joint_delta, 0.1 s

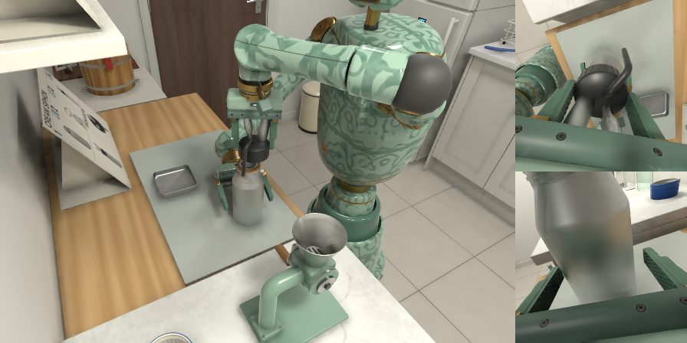R joints 53 -2 -60 69 -88 47 -82, 473 223 74, -5 98 -18, 100 5 -1, 110. L joints -39 136 61 104 -94 105 -88, 464 234 261, 0 1 -100, 96 -27 0, 68. Torso joints 302. Base. Camera 632 846 694, -22 -74 -63, -97 26 3

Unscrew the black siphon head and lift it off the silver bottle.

R501500500500500500501500 L564424465556485537540490 B500500500
